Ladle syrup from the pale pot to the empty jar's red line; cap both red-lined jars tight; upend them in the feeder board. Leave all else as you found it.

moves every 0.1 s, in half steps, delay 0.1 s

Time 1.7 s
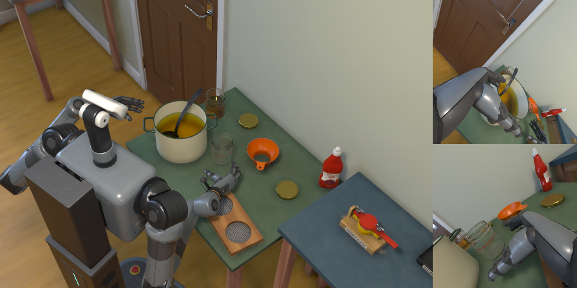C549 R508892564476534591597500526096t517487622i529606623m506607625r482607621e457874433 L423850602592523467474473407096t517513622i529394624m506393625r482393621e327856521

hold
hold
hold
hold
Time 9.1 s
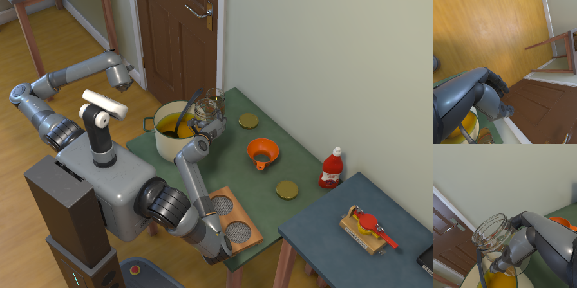C549 R493848591467536587593499536085t517498625i528600625m506599625r483597622e503870461 L416827635533526591556417504030t517476624i526430625m506430625r485429621e333814580

L510502502501464488500e544484536
L511504499501466488500e542488532
L512506498502466487500e543490530
L512504498505466488500e542492528
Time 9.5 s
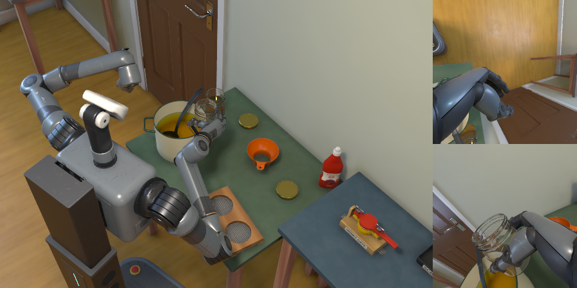C549 R493848592467536587593499536085t517498625i528600625m506599625r483597622e503870461 L416828636509523597545412517030t517476624i526430625m506430625r485429621e342810587

L512504496505466488500e542492525
L513506495505466488500e546486523
L514508493505466488500e545468522
L515510490508468489500e542456521
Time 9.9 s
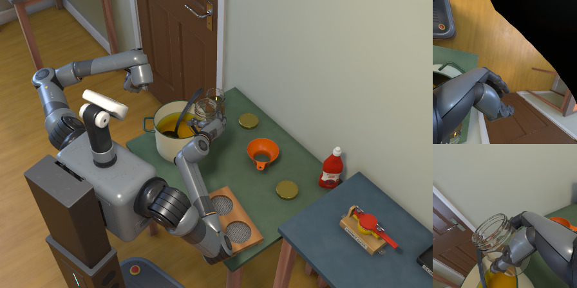C549 R493848592467536587593499536085t517498625i528600625m506599625r483597622e503870461 L418829635486519597532408523030t517476624i526430625m506430625r485429621e351808593

Ri498472502r499494501 L511508492506472490500e537458515
Ri498472502m499489500r499494501 L510506493505478493500e532464510
Ri499473502m499489500r499494501 L504504495504488495500e516480505
Ri499474502m499489500r499494501 L500500500501496497500
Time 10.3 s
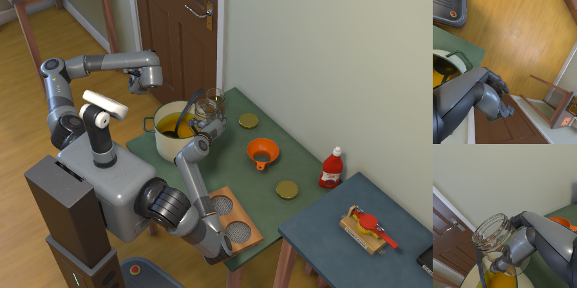C549 R493848591467536587593499536084t517498625i528598625m506599625r483597622e503870461 L420830634468516593522405523030t517476624i526430625m506430625r485429621e359799596

R499498498i499475502m499489500r499494501
Ri499475502m499489500r499494501
Ri499475503r499494500 B500500499
Ri499475503r499494500 B502500491
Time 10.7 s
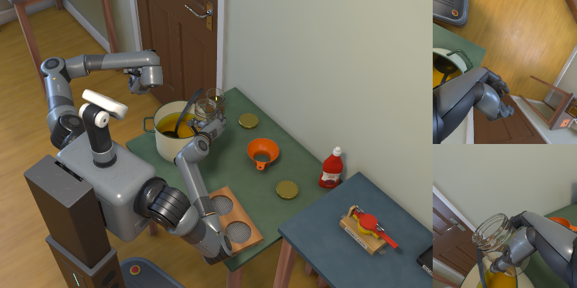C549 R493848591467536587593499536084t517498625i528598625m506599625r483597622e503870461 L420830634468516593521405524030t517476624i526430625m506430625r485429621e360798597

Ri499474503r499494501 B505500477
R502500499t504542499i499473503r499493501 L504500498 B508500459
R506500499i499473503r499493501 B510499444
Ri499473503r499494501 L506500499 B512499434
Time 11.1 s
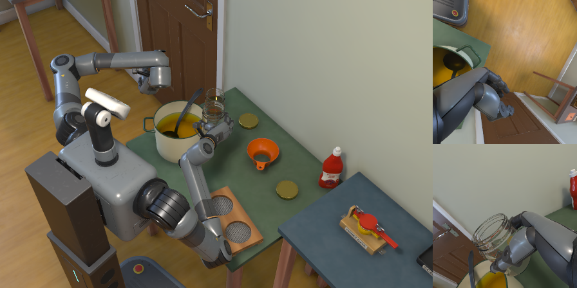C549 R503848587474536590596499528085t517498625i528600625m506599625r483597622e503870457 L434831634475516596522405522030t517476624i526430625m506430625r485429621e368798601

Ri499473503m499489501r499494501 L504498498 B514499430
Ri499473503m499489501r499494501 B514499431
R499500498i499473502m499489500r499494500 L500500500 B513499434
Ri499473503m499489500r499495500 B511499441
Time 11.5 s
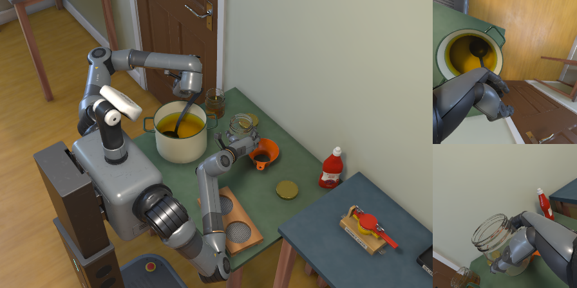C549 R529848570493536593600499508085t517498624i528600625m506598626r483597622e501869443 L471830631495516599527405517030t517476624i526430625m506430625r485429621e398798612

Ri499474503m499490500r499494500 B509499453
R497496499i499475503m499490500r499493501 B507500468
Ri499473503m499490500r499493501 L494498501 B504500485
R494498505t505542499i499473503m499490500r499493501 L493500504
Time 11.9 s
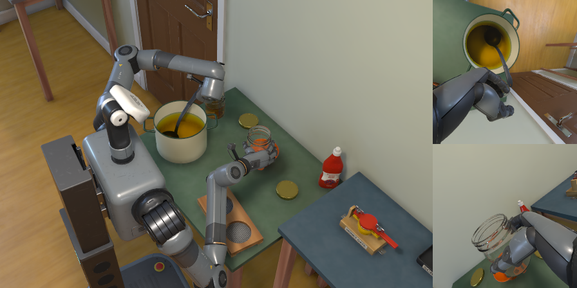C549 R542848556505536593600499495085t517497624i528600625m506598626r483596621e498869433 L493830625508516598529405513030t517476624i526430625m506430625r485429621e421798616

Ri499473503m499490500r499494501
Ri499473503m499490500r499494501
Ri499473503m499490500r499494500
Ri499473503m499490500r499495500
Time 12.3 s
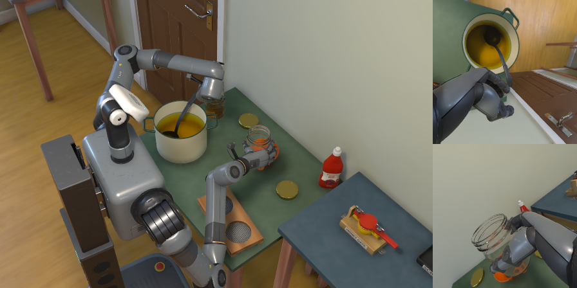C549 R542848557505536593600499495085t517497624i528600625m506598626r483596622e498870434 L492830625508516598528405513030t517476624i526430625m506430625r485429621e422798616

Rt503542499i499473503m499490500r499495500
Ri499473503m499490500r499494501
Ri499473503m499490500r499493501
Ri499473503m499490500r499493501
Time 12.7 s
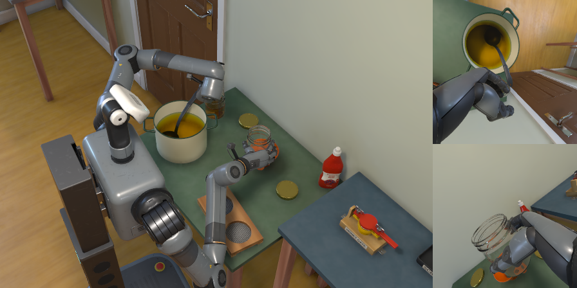C549 R542848557505536593600499495085t517497624i528600625m506598626r483596622e498870434 L492831625508516598528405513030t517476624i526430625m506430625r485429621e422798616

Ri499473503m499490500r499494501
R491498514500496500500i499473503m499490500r499494501 L499500503501494497500
R477494534500488500500i499473503m499490500r499494501 L495500507502486495500e508488498
R461492547500480500500i499473503m499490500r499494500 L494502510503476492500e512482498
R450494551500472500500i499473503m499490500r499494500 L495502512502470487500e514480497
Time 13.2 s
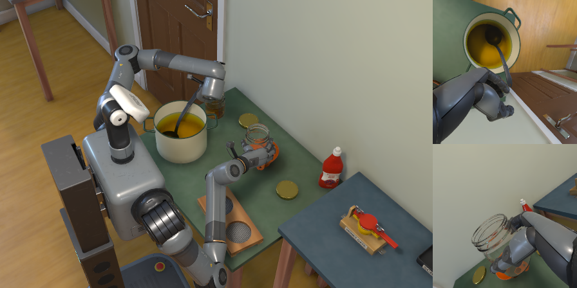C549 R539848560501536593600499499085t517497624i528600625m506598626r483596622e499869436 L491831626504515599526404514030t517476624i526430625m506430625r485429621e422797616

R437496548500468500500i499473503m499490500r499494500 L498508513502468487500e521486496
R428498544501466502500i499473503m499490500r499494501 L503512514505468488500e525492496
R420496542501464502500i499473503m499490500r499493501 L506516515505468488500e527492495
R413498541498464501500i499473503m499490500r499493501 L507520514505468488500e527498495
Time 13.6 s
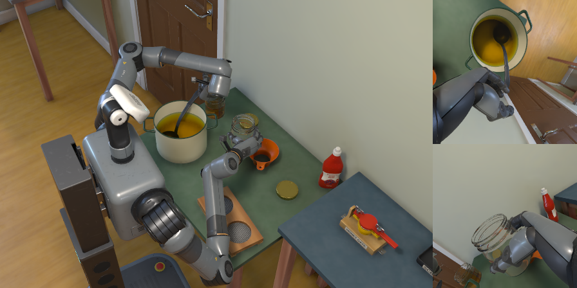C549 R526847571480536591598500521085t517497624i528600625m506598626r483596621e504867440 L490832629482513597514402516030t517476624i526430625m506430625r485429621e427794615

R407500537498464501500i499473503m499490500r499494501 L511524512505468488500e533508494
R406500536500466500500i499473503m499490500r499494501 L514528513507468487500e535510493
R404502532500466500500i499473503m499490500r499494501 L515532515508468489500e538510491
R403500530500466500500i499473503m499490500r498494501 L515534515508468489500e540512490
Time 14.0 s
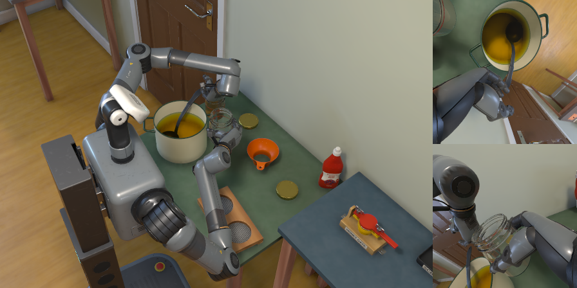C549 R505847579457536583589500546085t517497624i528600625m506598626r483596622e508864444 L492837632459512591501401514030t517476624i526430625m506430625r485429621e434795613

R403502526500466500500i499473503m499490500r498494500 L516538514511468490500e541512488
R404504523500466500500i499473503m499490500r498495500 L515540512511468490500e544510486
R406504520501466502500i499473503m499490500r498494500 L514540513509468491500e542510485
R408504514501464502500i499473503m499490500r499493501 L512542514510468493500e543510482
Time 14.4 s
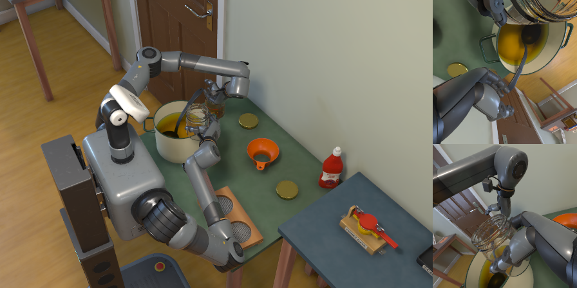C549 R484848585438537569575500566085t517497624i528600625m506598626r483596622e512861451 L494845634439509578492400505030t517476624i526430625m506430625r485429621e443798611

R412506505498466501500t503541499i499473503m499490500r499493501 L509544513511468492500e543514482
R419508497498468501500i499473503m499490500r498493501 L509544513511468492500e538520482
R431510489500476500500i499473503m499490500r498494501 L506544512512470494500e534526482
R445512481500484500500i499473502m499490500r498494501 L502542512513470495500
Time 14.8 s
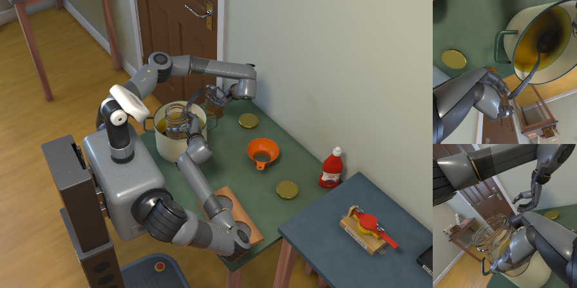C549 R464850586422536552556501583085t517497624i528600625m506598626r483596622e517856458 L496854637421508561486401495030t517476624i526430625m506430625r485429621e452801607

R464508483500492500500i499473502m499490500r498494501 L499538512512472496500
Ri500474502m499490500r498494501 L500530509509476495500
Ri500476502m499490500r498494501 L498520505505486497500
Ri500476502m499490500r498494501 L498508501
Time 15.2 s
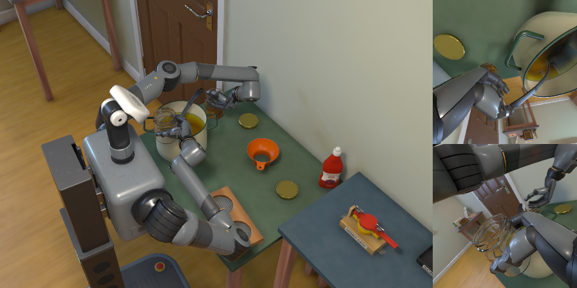C549 R456852583419537546550501587084t517497624i528598625m506598626r483596622e516857458 L496863639410505544486402483030t517476624i526430625m506430625r485429621e458807602

Ri500476503m499489500r498494501
R499498498t504541499i500476503m499489500r498494501
Ri500475503m499489500r498495500
Ri500474502m499490500r498495500
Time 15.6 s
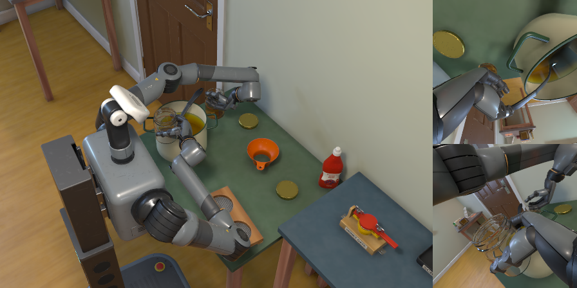C549 R456852583419537546550501587085t517497624i528599625m506598626r483596622e516857458 L496864639409505542486403482030t517476624i526430625m506430625r485429621e458808602

Ri500474502m499490500r498495500 L496498502502500499500
Ri500474502m499490500r498493501 L482496505504502498500
Ri500476502m499489500r498493501 L468494508505504497500
Ri500476502m499489500r498493501 L461494511504504495500
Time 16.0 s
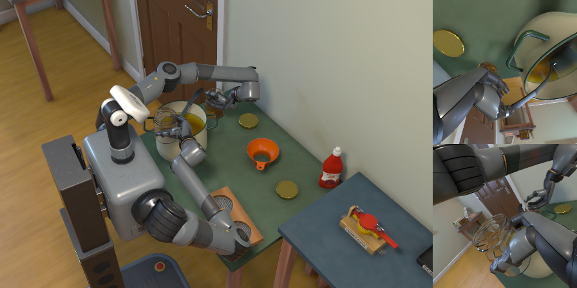C549 R456852583419536546550501587084t517497624i528598625m506598626r483596622e516857458 L495863639410505543485403481030t517476624i526430625m506430625r485429621e456807604

Ri500476502m499489500r498494501 L460496514504502495500
Ri500476503m499489500r498494501 L464500514
Ri500476503m499489500r498494501 L474502511
Ri500475503m499489500r498494501 L488500506
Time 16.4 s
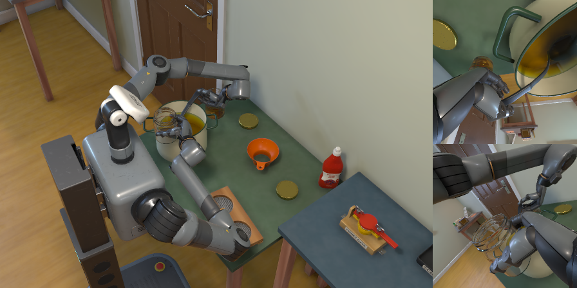C549 R456852583419537546550501587084t517497624i528598625m506598626r483596622e516857458 L486863642411506545482404478030t517476624i526430625m506430625r485429621e447804609

Ri500474502m499490500r498494501
Ri500474502m499490500r498495501
Ri500475502m499490500r498495500
Rt503541499i500476502m499489500r498495500 Lt500494500i500504500m500504500r500504500
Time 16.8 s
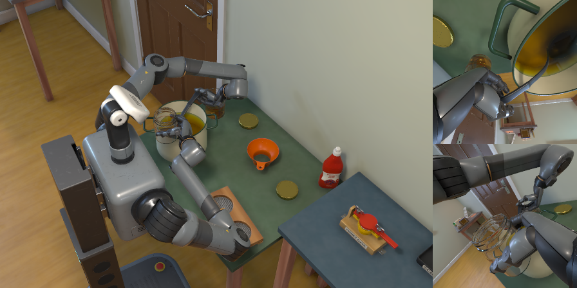C549 R456852583419537546550501587084t517497624i528598625m506598626r483596622e516857458 L485863643411506545482404478030t517476624i526430625m506430625r485429621e446804609

Ri500476502m499489500r498494501 Lt500493500i499505500m500505500r500505500
Ri500476503m499489500r498493501 L499500498i499506500m500505500r500505500
Ri500476503m499489500r498493501 L499500498501500502500t500495500i499506500m500505500r500505500
Ri500476502m499489500r498494501 Lt500495500i499506500m500505500r500505500
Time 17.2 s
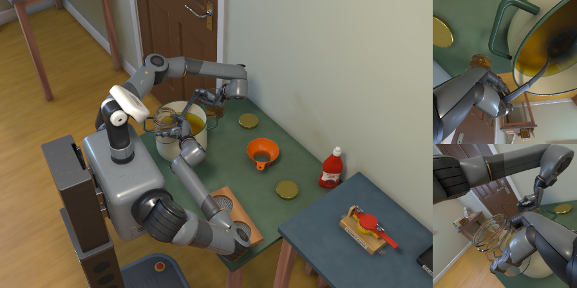C549 R456852583419537546550501587084t517497624i528598625m506598626r483596622e516857458 L485863643411506545482404478019t517470624i525435625m506435625r486434621e446804609

Ri500474502m499489500r498494501 Lt500495500i499506500m500505500r500505500
Ri500475502m499489500r498494501 Lt500495500i499506500m500505500r500505500
Ri500476502m499489500r498495501 Lt500495500i499506500m500505500r500505500
Ri500476502m499489500r498495500 Lt500494500i499507500m500505500r500506500
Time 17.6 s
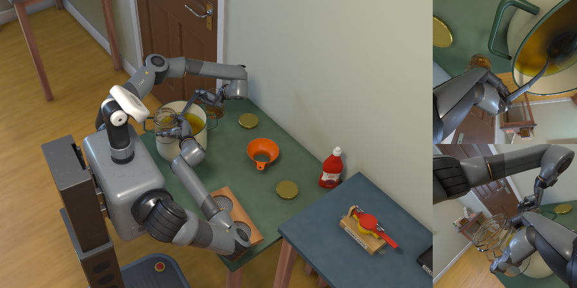C549 R456852583419537546550501587084t517497624i528598625m506598626r483596622e516857458 L485863643411505545483404478007t517465624i524442625m506441625r486440621e446804609

Ri500476502m499489500r498495500 Lt500499499i500501499m500506499r501506500
Ri500476502m499489500r498494501 Lt502486495i499508496m500503498r500503499
Ri500476502m499489500r498493501 Lt504469486i499516492m500506496r500505498
Ri500476502m499489500r498493501 Lt507457476i498523488m500510494r501507497
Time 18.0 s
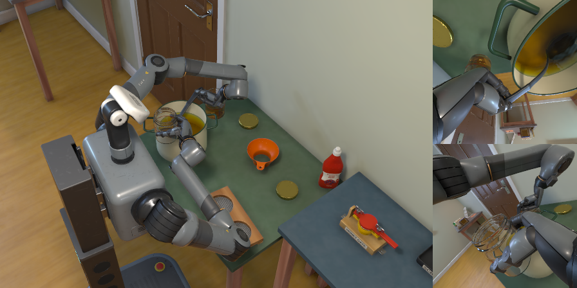C549 R456852583419537546550501587084t517497624i528598625m506598626r483596622e516857458 L485863643411505545483404478003t516465624i524445625m506445625r487445622e446804609

Ri500476502m499489500r497494501 Lt507458476i498524488m500511494
Ri500476502m499489500r497494501
Ri500476502m499489500r497494501
Ri501476502m499489500r497495501 L499500498500502500500i498525487r501508496
